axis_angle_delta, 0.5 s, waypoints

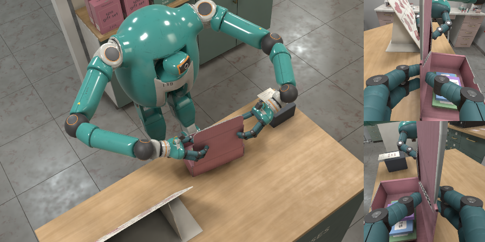R 542 -119 175, 21 89 -40, 97 -23 -1, 6, tips 0 -11 144, 12 12 146, -12 12 146. L 564 30 176, -5 -92 -40, -100 5 1, 1, tips 0 9 142, 12 -10 144, -12 -10 145. Base. Camera 1335 -584 1459, -57 28 -77, 52 85 -8

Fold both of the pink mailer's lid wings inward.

right position: 0.0 0.3 0.0; rotation: 0.91 0.05 0.41 0.1; gripper: 1.0; thumb: 0.0 -0.2 0.1; index: 0.0 0.1 0.0; middle: 0.0 0.1 0.0
left position: -0.1 -0.4 0.0; rotation: -0.50 -0.52 -0.69 0.7; gripper: 0.4; thumb: 0.0 0.3 0.2; index: 0.0 0.0 0.1; middle: 0.0 0.0 0.1
base: 0.0 0.0 0.0
